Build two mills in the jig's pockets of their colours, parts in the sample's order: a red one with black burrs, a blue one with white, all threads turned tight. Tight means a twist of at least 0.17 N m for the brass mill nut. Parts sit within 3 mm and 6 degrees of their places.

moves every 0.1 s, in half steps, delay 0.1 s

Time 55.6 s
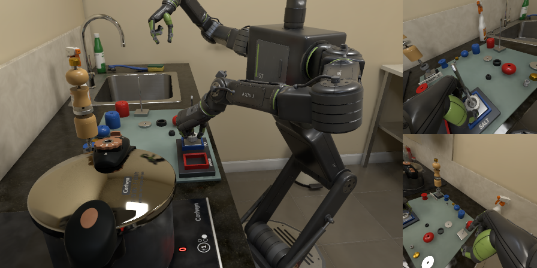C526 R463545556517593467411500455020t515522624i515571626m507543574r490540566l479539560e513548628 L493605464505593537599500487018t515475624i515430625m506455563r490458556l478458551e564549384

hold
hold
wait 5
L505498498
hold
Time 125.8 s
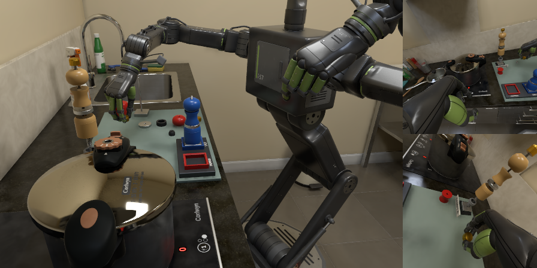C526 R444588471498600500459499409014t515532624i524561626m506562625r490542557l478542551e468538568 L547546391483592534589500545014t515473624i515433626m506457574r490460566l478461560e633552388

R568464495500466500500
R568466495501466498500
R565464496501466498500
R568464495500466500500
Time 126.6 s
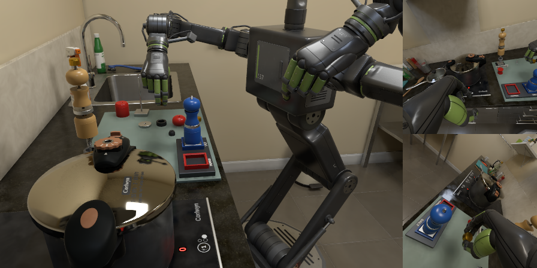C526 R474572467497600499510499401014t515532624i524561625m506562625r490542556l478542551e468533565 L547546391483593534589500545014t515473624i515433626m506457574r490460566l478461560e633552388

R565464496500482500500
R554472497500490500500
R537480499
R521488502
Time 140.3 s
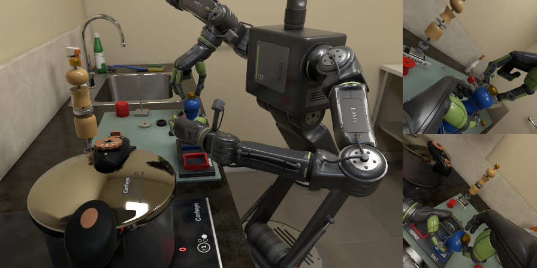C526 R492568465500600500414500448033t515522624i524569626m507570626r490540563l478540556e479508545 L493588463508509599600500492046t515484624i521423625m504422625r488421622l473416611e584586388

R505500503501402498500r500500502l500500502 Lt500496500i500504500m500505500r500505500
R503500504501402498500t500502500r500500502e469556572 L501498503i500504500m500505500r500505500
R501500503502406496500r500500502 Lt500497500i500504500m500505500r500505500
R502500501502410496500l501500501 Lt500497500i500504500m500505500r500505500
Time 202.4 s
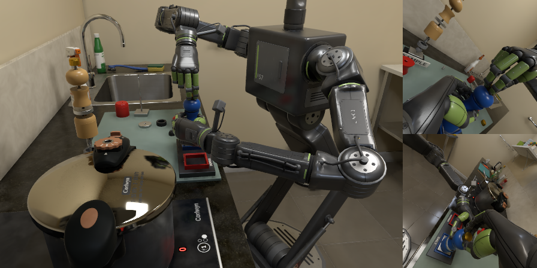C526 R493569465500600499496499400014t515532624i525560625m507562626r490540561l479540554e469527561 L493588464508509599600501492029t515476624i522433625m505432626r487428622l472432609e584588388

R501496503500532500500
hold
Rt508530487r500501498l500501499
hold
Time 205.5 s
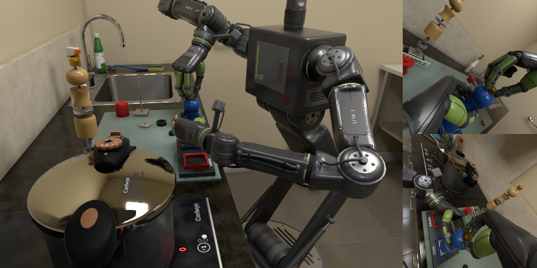C526 R493569465500600500433500426012t515532624i525559625m505560625r490543556l478542551e475514551 L493588464508509599600501492029t516476624i521433626m505431626r488428622l473432609e584588389

R498494504499520502500i495483493
R501494503500522500500
R501494503500520500500
R499494502499514502500
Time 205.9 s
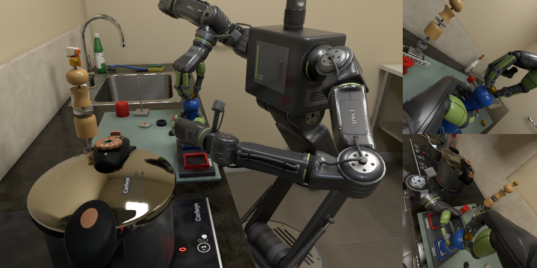C526 R493569465500600500426500433012t515532624i525559625m504560625r490543556l478542551e475513549 L493588464508509599600501492029t516476624i521433626m505431626r488428622l473432609e584588389

hold
hold
hold
R498494504500510500500
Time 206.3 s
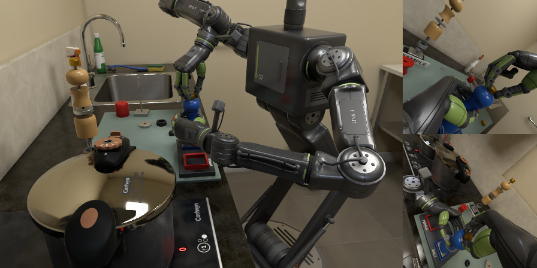C526 R493569465500600500422500437012t517532624i525559625m504560625r490543556l478542551e476512547 L493588464508509599600501492029t516476624i521433626m505431626r488428622l473432609e584588389

R498494504500520500500
R501494503500522500500
R501494503501522503500
R500494504501514503500t498525489m501483491
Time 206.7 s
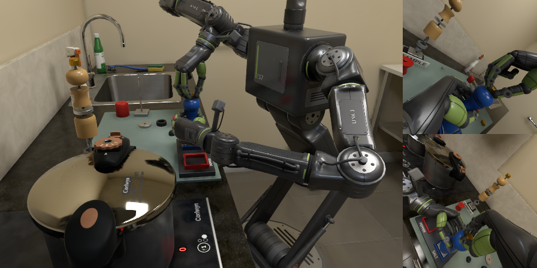C526 R493569464500600499415500447000t528545620i523553623m504556623r490543556l478542551e477511545 L493588464508509599600501491029t516476624i521433626m505432626r488429622l473432609e584588389

Rt491515493i498490496m501491496
hold
Rt491515493i499488496m499494498 Lt504469490m499511496r501504499
Rt492516492i499487495m499493497
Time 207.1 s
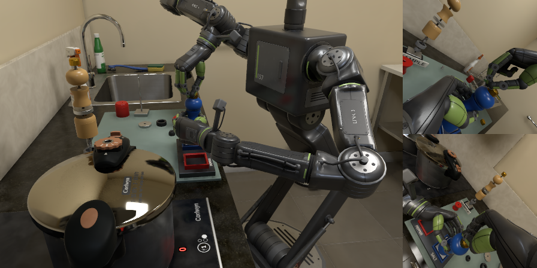C526 R492569464499600499413499451000t528549619i522555624m506550621r490543556l478542551e478510543 L494588464509509599600501491029t515477624i522434626m505432626r488429622l473432609e584588388

hold
R504500505t492517492i497485494m500492497
R504500502
R502500496m499492496
R500500491t492518491i495484494m498492496
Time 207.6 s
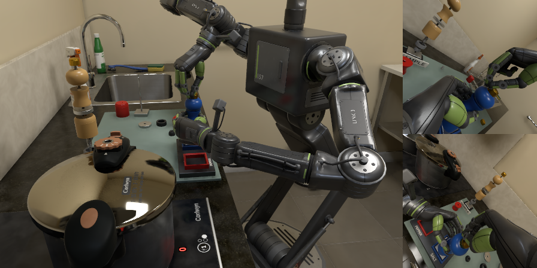C526 R492569464499600499413499451000t528549620i525555625m507548622r490543556l478542551e478510543 L494588464509509599600501491029t515477624i521434626m504432626r489429621l473432609e584588388

R498500486t493519490i495483493
R497498485
R496494482
R496490482t494518490m501498499
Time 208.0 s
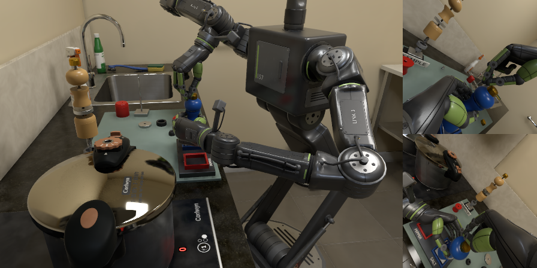C526 R490569460499600500413499451000t526550620i524556626m504542619r490543556l478542551e478510540 L493588464508509599600501492029t515477624i521434626m504432626r489429621l473432609e584588389

R494486486t494517491
R494480490t494518490e506492497
R497474494t494519490i495482492m500499500e507488499 Lt505468489i499517494m500510496r500503500l499502500
R501470498500500500500t493515492i496484494m500501501r500501499l500501499e506488501
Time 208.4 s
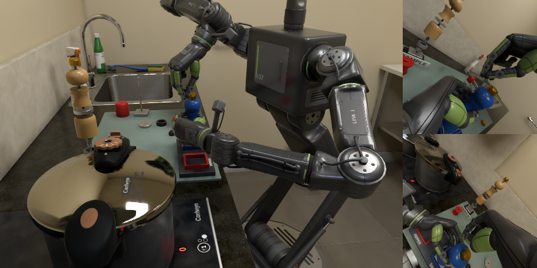C526 R489565457500600500413500450000t526549620i524556626m505541618r490543556l478542551e479509539 L493588463508509599600501492029t515477624i521434626m504432626r489429621l473432609e584588389

R502468501t493507496i499488496m500504503r500501498l500501498
R501480503t493498500i502492498m501508505
Rt492491502i500496499m501509505r499501498l500501499
Ri500498499r500499502l501499502
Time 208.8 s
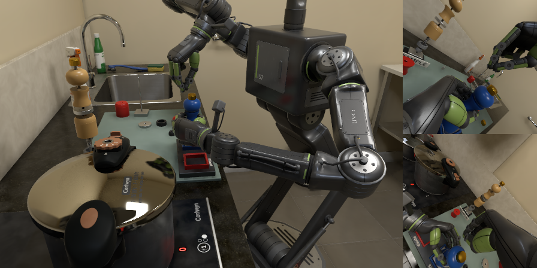C526 R489560457500600500413500450000t523547621i523556626m505545621r490544554l478543549e480507539 L493588463508509599600501492029t516476624i521434626m504432626r489429622l472432609e584588389

Ri500498500r500499504l501498504
R503498504r500499502l501499502
Rt499494502i501507502m500498498r500499502l500499501
Rt499482504i501524503m499490485r500499502l500500501
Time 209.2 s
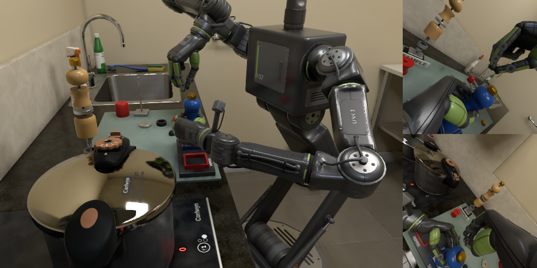C526 R489560457500600500413500450000t516540622i523554626m506551624r490543557l478541552e480507539 L493588463508509599600501492029t516476624i521434626m504432626r489429622l472432609e584588389

Rt499464504i496540501m499488466r500497503l500500503
Rt500458500i493539497m500496459r500499506l501499503
Rt500468497i494527495m501503469r500499504l501498505 Lt504470490r500504499l499503500
Rt500482497i495513496r500500503
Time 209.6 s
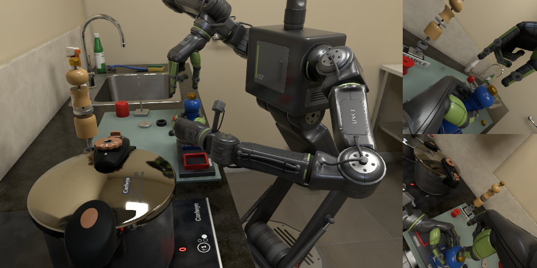C526 R489560457500600500413500450044t515507627i521593628m505538589r490540561l478541554e480507539 L493588463508509599600501492029t516476624i521434626m504432626r489429622l472432609e584588389

Rt500492498m501502495r500500502l500499504
Rt500496499i498502499r500500502l500500502
Rr500500502
Rt500510501i500495501 Lt503476493i499514495m500508497r500503499
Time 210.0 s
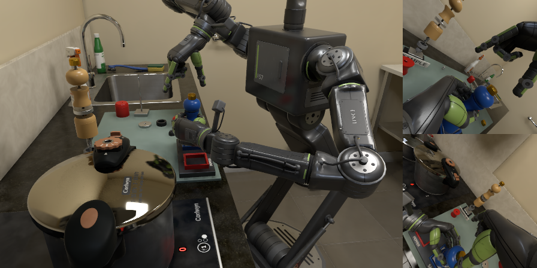C526 R489560457500600500413500450071t515488623i515605624m506543574r490540565l479539559e480507539 L493588463508509599600501492029t516476624i521434626m504432626r488429622l472432609e584588389

Rt500512501i500484501 Lt501492499i500505499m500503499r500501500l500501500
Rt500514501i500484501 Lt500501500i500499500m500499500r500499500l500499500
Rt500506500i500494500 Lt500503500i501497500m500497500r500497500l500497500
Rt500512501i500491501m500500499r500500499l500500499 Lt500505500i500495500m500495500r500495500l500496500
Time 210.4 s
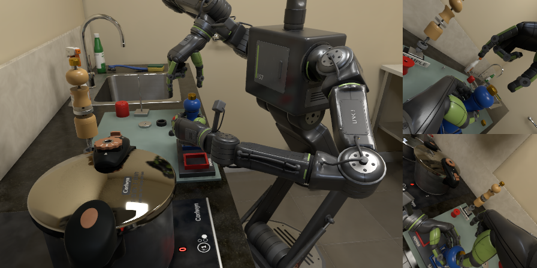C526 R489560457500600500413500450050t515502624i515589625m506543574r490540566l479539559e480507539 L493588463508509599600501492032t515478624i521432626m504430626r488428622l473431609e584588389

Rt500505500i500497500m500501500r500500501l501500500 Lt500516499i500483499m500486499r500488500l499483500
Rt500508500i500491500m500500499r500501500 Lt500517500i500476499m500480499r500484500l499476498
Rt501516498i501482498m500500497r500501498l500501498 Lt500512500i500484499m500486499l500481497
Rt500498500i500502500m500500501r500500501l500500501 Li500495500l501494499
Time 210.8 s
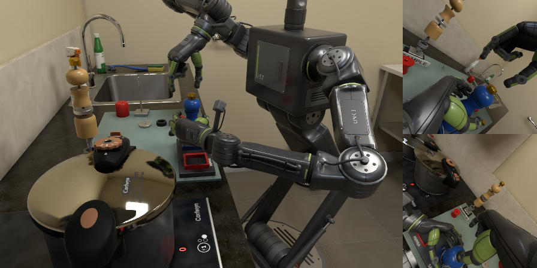C526 R489560457500600500413500450031t516514624i516578625m506543573r490541565l479539559e480507539 L493588464508509599600500492070t515495624i521409625m504411625r488411622l472407608e585588388

Ri499509500r500499501l500500501 Li500502500r499499500
hold
hold
R499498506
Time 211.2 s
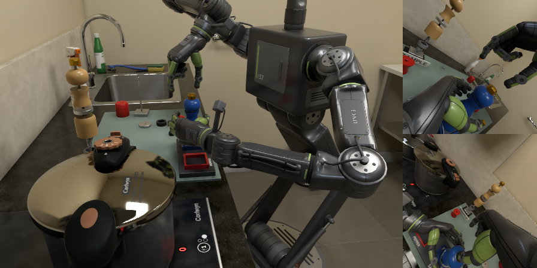C526 R489560457500600500413500450042t515508625i515586625m506544575r490540566l479539560e480507539 L493588464508509599600500492071t515496624i521411625m504410625r487410622l473408608e584588388

R492496520 Lm500501500
R480494539 L502498501
R467492564498504499500 L500498500
R458492580496508498500 L499496497
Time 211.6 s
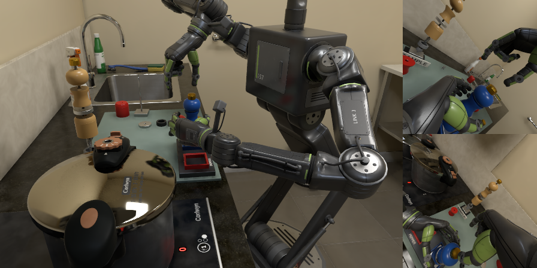C526 R485560462500600500413500451043t515507625i515586625m506544575r490540566l479539560e479508544 L493588463508509599600501492071t515496624i521411625m504411625r487410622l473408608e585588388

R452492588492510498500e489516598 L499494481
R450490591492512498500e496520606 L501494460498500499500
R453490590492514498500e502526605 L509486439496498498500
R452492592492516498500e507532603 L518476426492496498500e534478486
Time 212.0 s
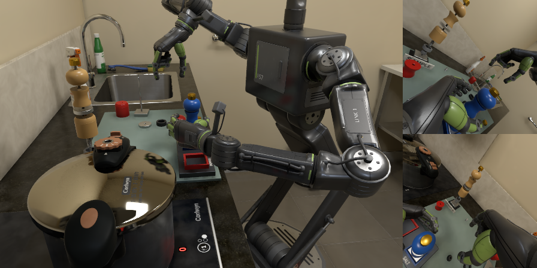C526 R474558481501600494409498458043t515507625i515586625m506544575r490540566l479539560e476512565 L493588457508510599600500492071t515496624i521411625m504411625r487410622l473408608e586587388

R451490589490516497500e513536600 L529468427483492498500
R451490589490516497500e520542596 L541466435475490496500
R453492590492516498500e526542588 L545460444471488494500
R453492590492516498500e531544584 L546458452470486493500
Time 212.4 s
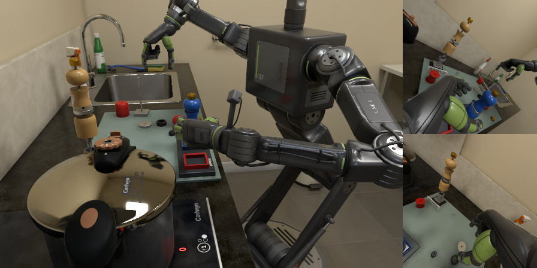C526 R462557504501599485404497472043t515507625i515586625m506544575r490540566l479539560e481522594 L501580439500527596600496501071t515496624i521411625m504411625r487410622l473408608e600573382

R451490589490516497500e534546577 L546460454470488493500
R448492590490516497500e538546570 L546460454470488493500
R449494589492516498500e539544563 L546460456471488496500
R451500589492516498500e539544554 L548458455469486495500
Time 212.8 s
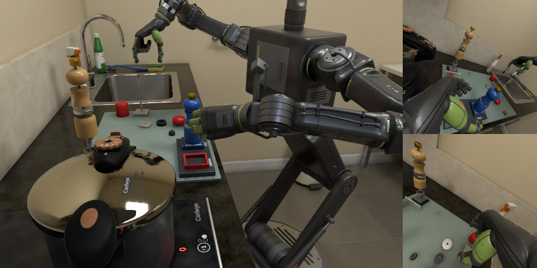C526 R452555521501598478402497482043t515507625i515586625m506544575r490540566l479539560e488530606 L509573430493546588599493512071t515496624i521411625m504411625r487410622l473408608e610562380

R455516582491514500500e541548551 L550458456470486493500
R460538576491514500500e542548545 L549460458471488494500
R468562560490516497500 L547460457470488493500
R479580541490516497500 L547460457470488493500
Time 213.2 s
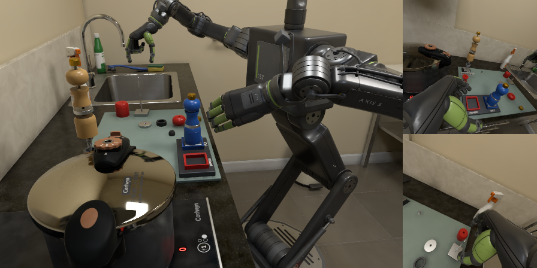C526 R442561539499596471400498494043t515507625i515586625m506544575r490540566l479539560e497541618 L520566419487566574597493524071t515496624i521411625m504411625r487410622l473408608e623551383

R491592522491516500500 L547462457470488493500
R498598508491514500500 L546462454469488495500
R501600503492512498500 L546460454469486495500
R502598501494510499500 L548460455471486494500
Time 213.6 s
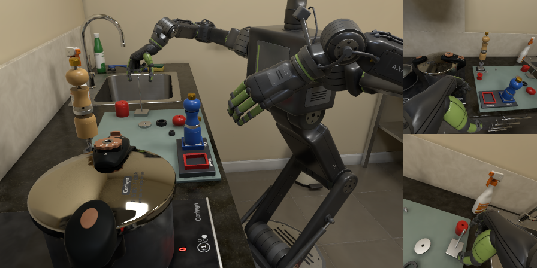C526 R439585543497593465400499507043t515507625i515586625m506544575r490540566l479539560e505549624 L531557407483583552593496537071t515496624i521411625m504411625r487410622l473408608e633545388

R502586501496506500500 L548460455471488494500
R503570499 L549460453474490493500
R502550501 L546462454482492495500
R502530501 L542468459490496497500
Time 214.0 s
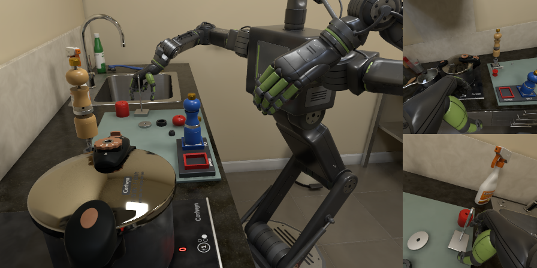C526 R440601543496593463400500509043t515507625i515586625m506544575r490540566l479539560e505551624 L542549396483592535589500545071t515496624i521411625m504411625r487410622l473408608e638543391

R501514498 L533476467
L520486479
R500498500 L507492490
hold
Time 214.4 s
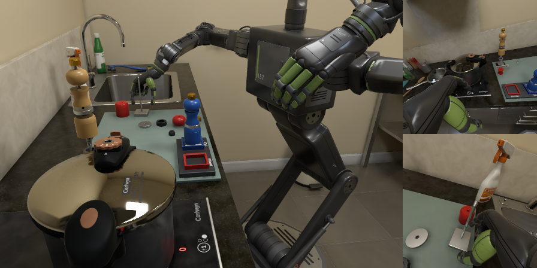C526 R440603543496593463400500509043t515507625i515586625m506544575r490540566l479539560e505551624 L547545391483593533589500546071t515496624i521411625m504411625r487410622l473408608e640542392

hold
hold
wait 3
R498500499 L498500499
hold
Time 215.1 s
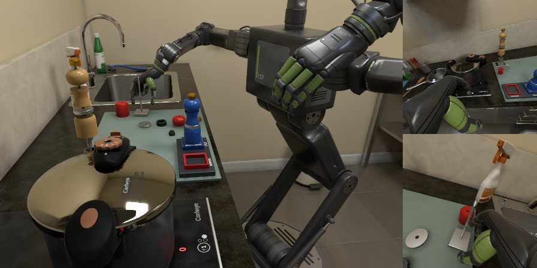C526 R440603543496593463400500509043t515507625i515586625m506544575r490540566l479539560e505551624 L547545391483593533589500545071t515496624i521411625m504411625r487410622l473408608e639542392

R498498499
hold
R500498500
R500502500
